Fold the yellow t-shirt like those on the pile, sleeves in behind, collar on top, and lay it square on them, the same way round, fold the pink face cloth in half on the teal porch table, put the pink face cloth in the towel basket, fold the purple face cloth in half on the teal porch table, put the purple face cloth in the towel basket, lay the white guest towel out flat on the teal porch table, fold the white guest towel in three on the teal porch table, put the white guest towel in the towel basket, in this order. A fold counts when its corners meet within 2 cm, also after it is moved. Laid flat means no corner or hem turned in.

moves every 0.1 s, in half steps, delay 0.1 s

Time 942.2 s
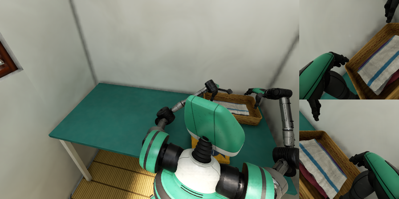C538 R672665447498597523490477597096t515488623i521606624m504607625r487607622l472603603e662667342 L613665461512597520452524416096t515513623i521394624m504394625r487393622l472395602e525671420

B461500500
L493486487 B454500499
B455500499
B466500500
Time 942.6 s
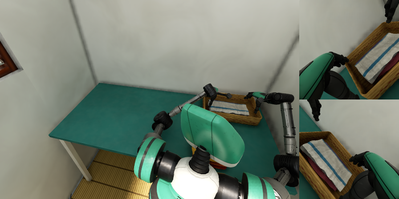C538 R664664431498597524490476597096t515488623i521606624m504607625r487607622l472603603e654667325 L606664445512597521451524416096t515513623i521394624m504394625r487393622l472395602e517671404

B484500500
hold
hold
hold
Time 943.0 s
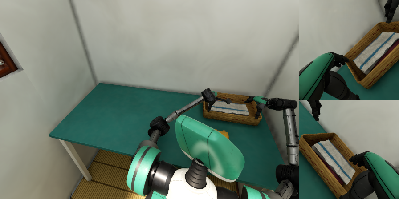C538 R662665426498597524490476597096t515488623i521606624m504607625r487607622l472603603e652668322 L603665440512597521452524416096t515513623i521394624m504394625r487393622l472395602e515672401

hold
hold
hold
hold
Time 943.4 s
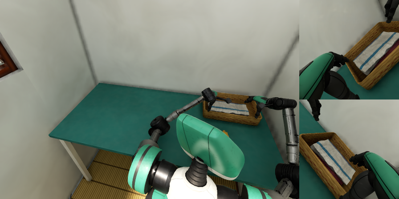C538 R662664425498597524490476597096t515488623i521606624m504607625r487607622l472603603e652667322 L603664440512597521451524416096t515513623i521394624m504394625r487393622l472395602e515671401

hold
hold
hold
hold
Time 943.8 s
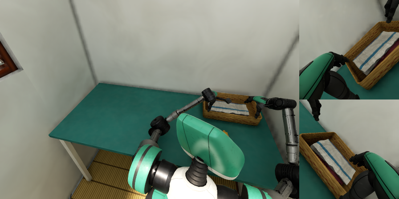C538 R662665426498597523490476597096t515488623i521606624m504607625r487607622l472603603e652667322 L603665440512597521451524416096t515513623i521394624m504394625r487393622l472395602e515671401

hold
hold
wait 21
B499501500
B496504501
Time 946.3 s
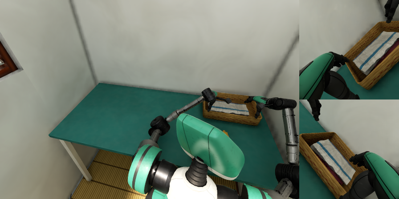C538 R662665426498597523490476597096t515488623i521606624m504607625r487607622l472603603e652667322 L603665440512597521451524416096t515513623i521394624m504394625r487393622l472395602e515671401

B492509501
B486516502
B481523503
B475528504
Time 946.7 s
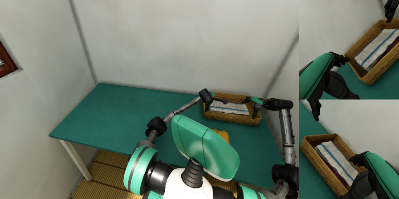C538 R653665425497597523490476597096t515488623i521606624m504607625r487607622l472603603e644667320 L595665439512597521452524416096t515513623i521394624m504394625r487393622l472395602e506671398

B471532504
B467537505
R498498498 L498498498 B465541506
B462544506
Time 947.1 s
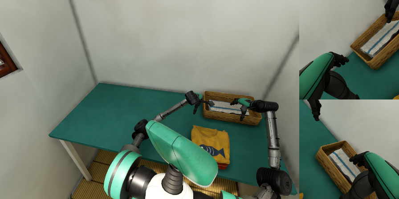C538 R627665420497597523488476596096t515488623i521606624m504607625r487607622l472603603e623667317 L569665434511597521453524415096t515513623i521394624m504394625r487393622l472395602e484671393

B459546506
B458547506
B457548507
B458548507
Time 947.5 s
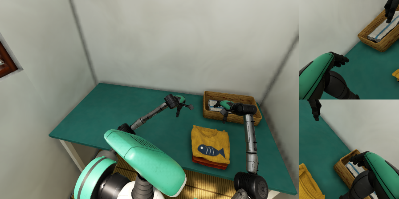C538 R602665416497597523486476596096t515488623i521606624m504607625r487607622l472603603e596667311 L543664428511597521455524414096t515513623i521394624m504394625r487393622l472395602e456671385

B458547507
B460545506
B462543506
B465540505
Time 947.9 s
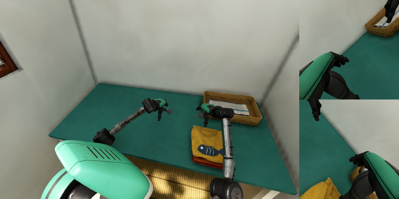C538 R570664410496597523484476596096t515488623i521606624m504607625r487607622l472603603e570667306 L511664421511597521457524413096t515513623i521394624m504394625r487393622l472395602e429672377

B469536505
B473531504
B477526504
B482520503
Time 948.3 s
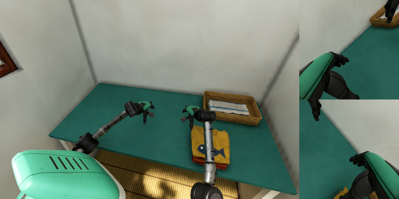C538 R554665406496597523483476596096t515488623i521606624m504607625r487607622l472603603e552667302 L495665417511597521458524413096t515513623i521394624m504394625r487393622l472395602e410672371

B487514502
B493508501
hold
hold
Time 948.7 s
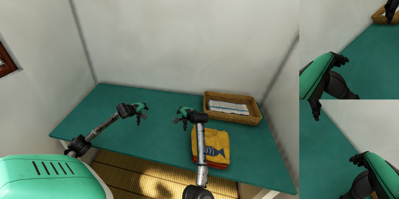C538 R548664405496597523483476596096t515488623i521606624m504607625r487607622l472603603e547667300 L489664415511597522458524412096t515513623i521394624m504394625r487393622l472395602e404672369

hold
hold
hold
hold
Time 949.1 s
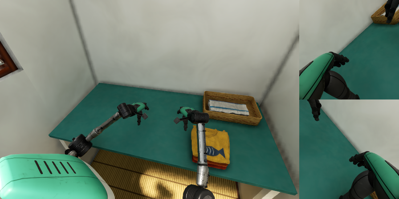C538 R549665405496597523483476596096t515488623i521606624m504607625r487607622l472603603e547667300 L489665415510597521458524412096t515513623i521394624m504394625r487393622l472395602e405671369

hold
hold
hold
hold
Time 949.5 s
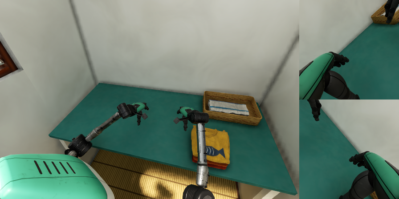C538 R549665405496597523483476596096t515488623i521606624m504607625r487607622l472603603e547667300 L489665415510597521458524412096t515513623i521394624m504394625r487393622l472395602e404672369

hold
hold
hold
hold
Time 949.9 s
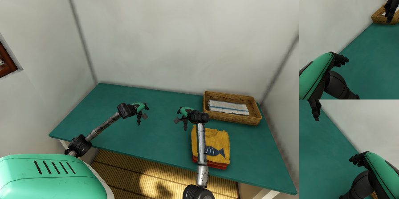C538 R549665405496597523483476596096t515488623i521606624m504607625r487607622l472603603e547667300 L489665415510597521458524412096t515513623i521394624m504394625r487393622l472395602e404672369

hold
hold
hold
hold
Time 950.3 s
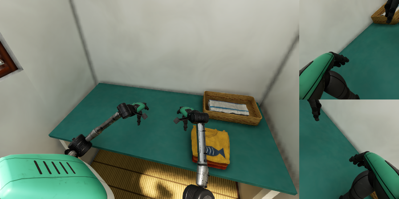C538 R549665405496597523483476596096t515488623i521606624m504607625r487607622l472603603e547667300 L489665415510597521458524412096t515513623i521394624m504394625r487393622l472395602e404672369

done
